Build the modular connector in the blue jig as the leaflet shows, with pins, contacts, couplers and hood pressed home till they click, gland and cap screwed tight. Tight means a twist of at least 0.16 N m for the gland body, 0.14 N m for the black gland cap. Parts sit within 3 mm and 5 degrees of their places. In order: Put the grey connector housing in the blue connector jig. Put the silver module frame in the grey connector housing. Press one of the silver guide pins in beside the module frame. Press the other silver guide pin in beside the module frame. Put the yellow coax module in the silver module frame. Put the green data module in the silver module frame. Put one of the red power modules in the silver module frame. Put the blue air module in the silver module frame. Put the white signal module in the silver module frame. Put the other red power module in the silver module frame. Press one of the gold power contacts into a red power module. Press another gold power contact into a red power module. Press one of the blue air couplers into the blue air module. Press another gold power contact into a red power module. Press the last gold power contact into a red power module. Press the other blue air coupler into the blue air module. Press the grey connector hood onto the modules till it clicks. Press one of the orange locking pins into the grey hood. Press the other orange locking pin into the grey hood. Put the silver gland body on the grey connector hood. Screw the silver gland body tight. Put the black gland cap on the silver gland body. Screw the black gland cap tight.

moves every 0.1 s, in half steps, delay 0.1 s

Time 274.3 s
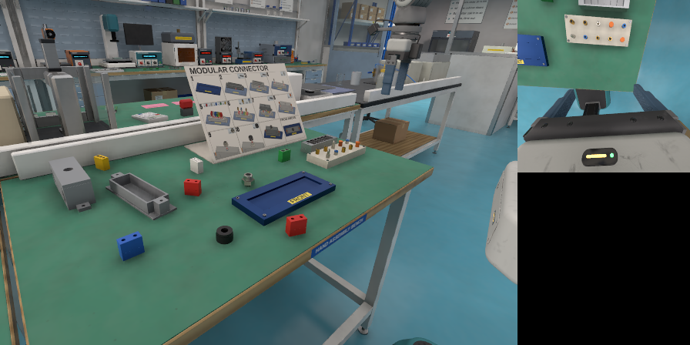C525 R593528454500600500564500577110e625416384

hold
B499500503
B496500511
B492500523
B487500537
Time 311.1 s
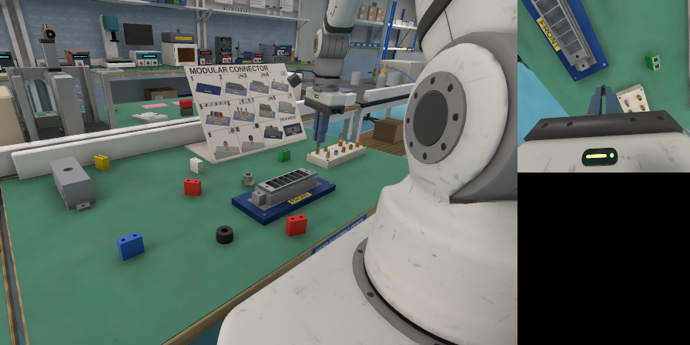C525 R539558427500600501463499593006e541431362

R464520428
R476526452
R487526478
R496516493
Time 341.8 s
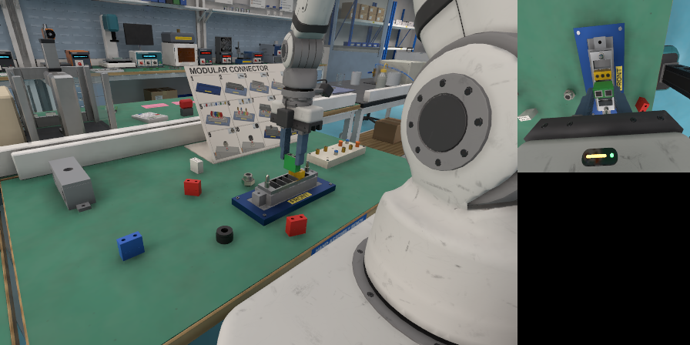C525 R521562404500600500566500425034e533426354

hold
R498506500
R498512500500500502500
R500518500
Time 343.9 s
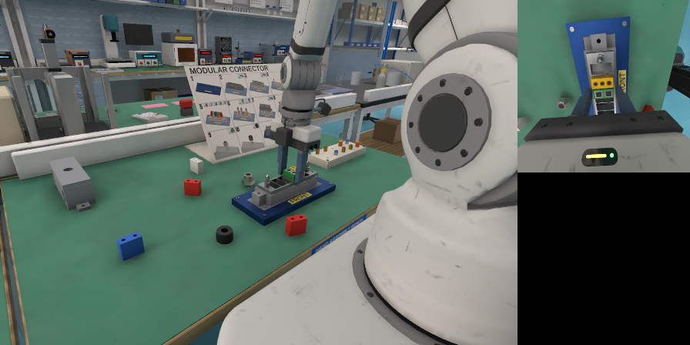C525 R521572404499600500566501425043e531431361

R500472500
R500464500
R500460490498490500503
R500458471498474498500
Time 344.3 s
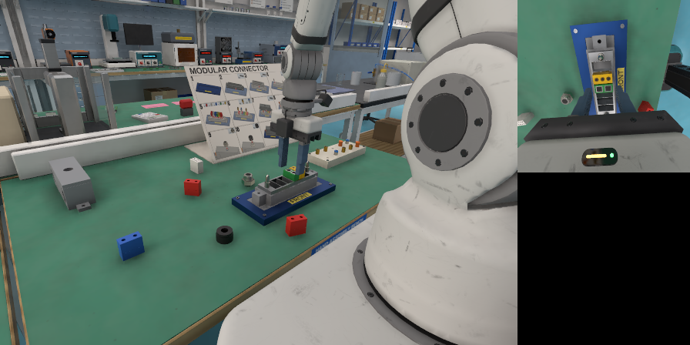C525 R520565403499600500568501427043e532427356

R501464455496458499500
R501478445494448499500
R500492441494444499500
R500500441494442499500
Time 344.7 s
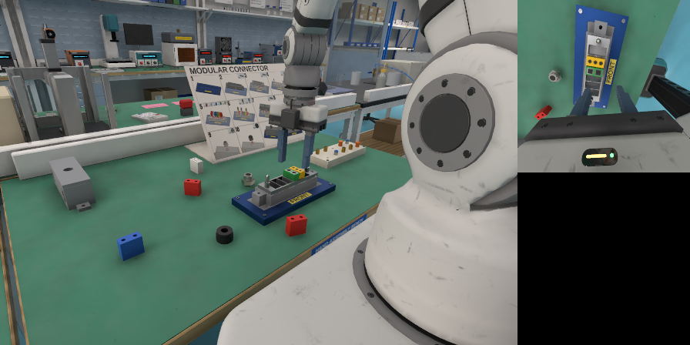C525 R520560393500600496589498454046e533423348

R502500440494442499500
R502500440492442502500
R500498441492444502500
R500500441492444502500
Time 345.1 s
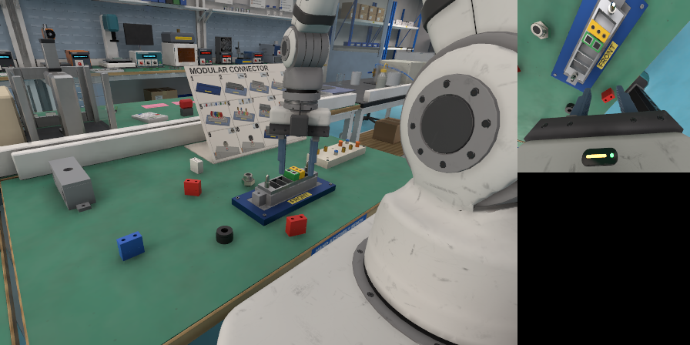C525 R520560380502600492600497494046e532420343

R500504443492446502500
R501512445490448502500
R501526455492458502500
R500548471495472503500
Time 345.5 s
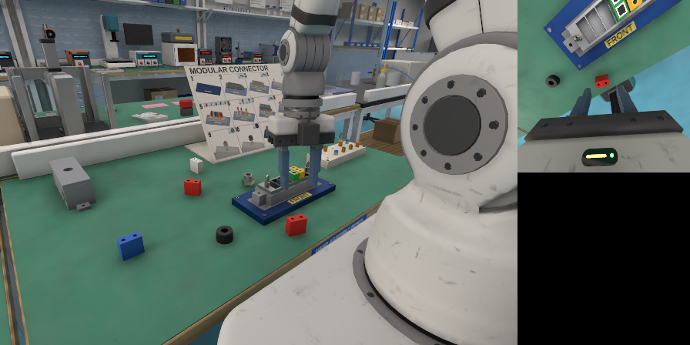C525 R520563369505599488595499530046e530420341

R501554485498486502500
R501546496
R500526498500500500500
hold
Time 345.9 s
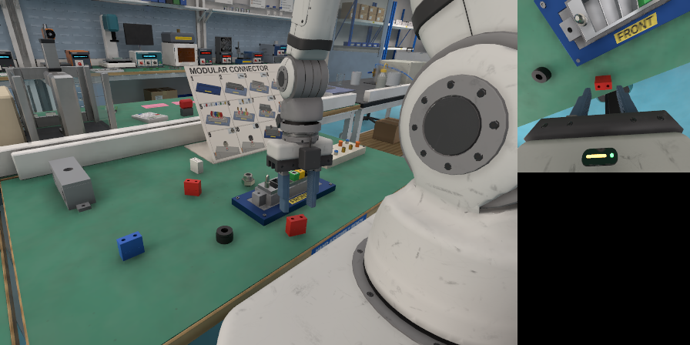C525 R520572367505599488593500536046e527425350

R500502500
hold
hold
R500506500
R500512500
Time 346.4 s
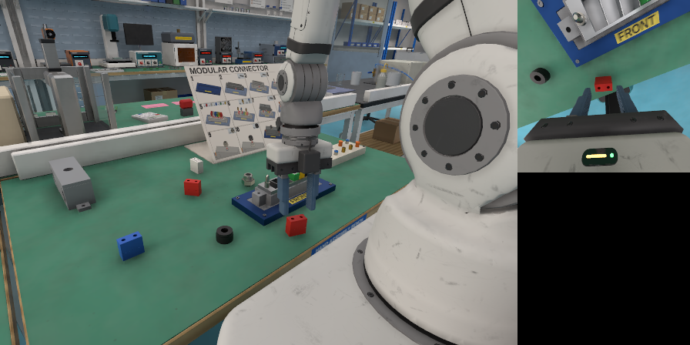C525 R520573367504599488593500536046e527425351

R500522500
R498528500
R500526500
R500518502
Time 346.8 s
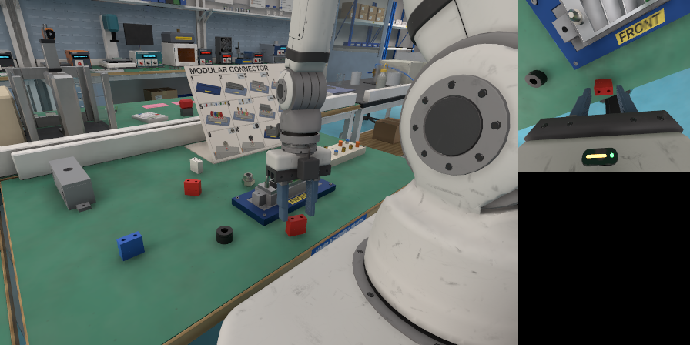C525 R520578367504599487593500536046e524429356

R500508500
hold
hold
R500500500500500500460
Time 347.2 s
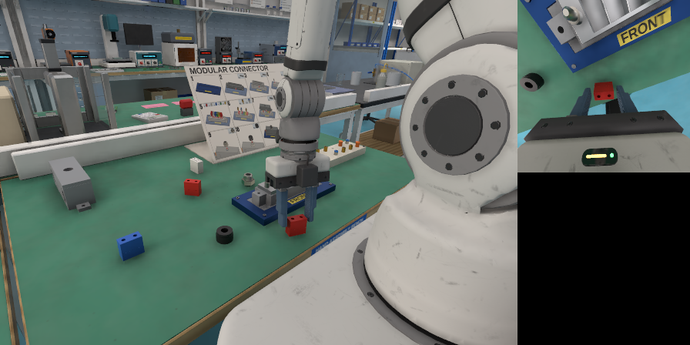C525 R520579367504599487593500536046e524430357

R500500500500500498460
R500500500500500498460
R500500500500500500464
hold
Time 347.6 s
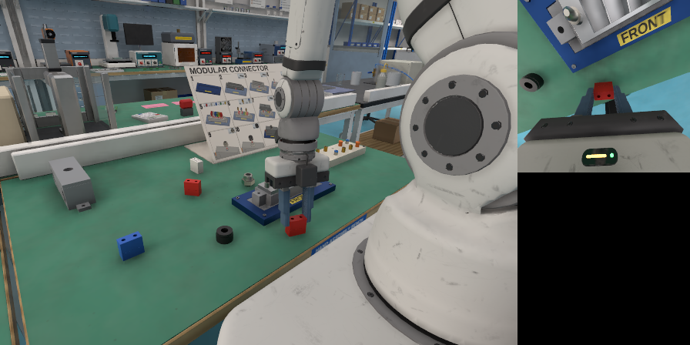C525 R520579368505599487593500536035e524430357

hold
hold
R500490500
R500476500
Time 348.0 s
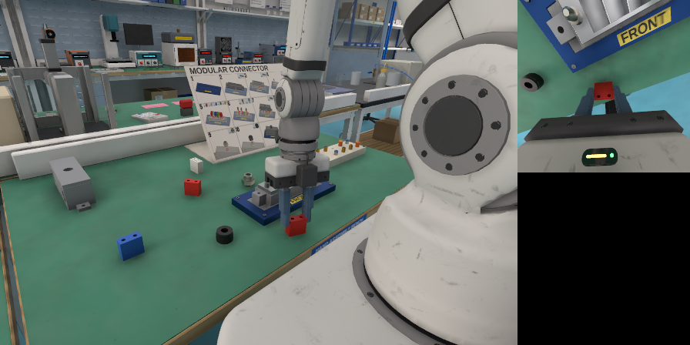C525 R520579368505599487593500536035e524430357

R500454500
R500434500
R500414500
R501406504500502500500
